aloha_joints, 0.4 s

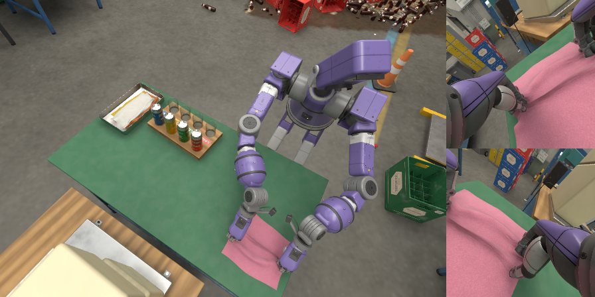R joints 113 3 -91 44 -122 58 -129, 724 -2 17, -1 0 -100, 100 -1 -1, 32, tips 14 10 125, 21 57 125, 4 57 125, -13 58 121. L joints 97 28 -59 64 45 -64 30, 717 191 17, 1 1 -100, -100 1 -1, 0, tips 14 -43 125, 22 -54 127, 4 -54 125, -12 -47 122. Torso joints 374. Base. Camera 975 2 1035, -48 -23 -85, -53 84 6
[1.695, 0.495, -1.028, 1.115, 0.778, -1.121, 0.530, 0.00, 0.014, -0.043, 0.125, 0.022, -0.054, 0.127, 0.004, -0.054, 0.125, -0.012, -0.047, 0.122, 1.976, 0.058, -1.589, 0.771, -2.128, 1.017, -2.247, 0.34, 0.014, 0.010, 0.125, 0.021, 0.057, 0.125, 0.004, 0.057, 0.125, -0.013, 0.058, 0.121, 0.374, 0.000, 0.000, 0.000]

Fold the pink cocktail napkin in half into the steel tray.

[1.695, 0.494, -1.028, 1.112, 0.778, -1.120, 0.528, 0.00, 0.017, -0.070, 0.115, 0.019, -0.038, 0.120, 0.005, -0.048, 0.122, -0.012, -0.048, 0.122, 1.969, 0.055, -1.592, 0.764, -2.131, 1.009, -2.247, 0.34, 0.014, 0.009, 0.125, 0.021, 0.057, 0.125, 0.004, 0.057, 0.125, -0.013, 0.058, 0.121, 0.374, 0.000, 0.000, -0.001]
